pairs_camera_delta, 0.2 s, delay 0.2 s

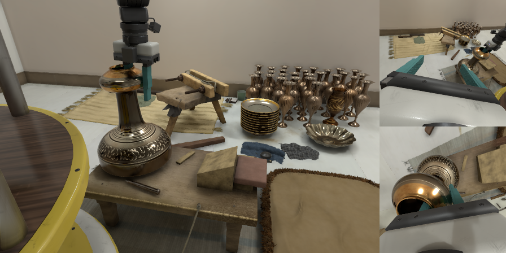R -142 -90 700, -3 88 47, 95 18 -27, 39. L -611 -265 615, 59 15 79, 72 33 -60, 110. Camera 625, -2 -89 -47

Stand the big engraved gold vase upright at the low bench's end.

R: position x=+0 y=+7 z=+3 rotation rx=+0.4 ry=-0.6 rz=+1.1 grip=-10 | L: position x=+0 y=+0 z=+0 rotation rx=-0.1 ry=+0.0 rz=+0.0
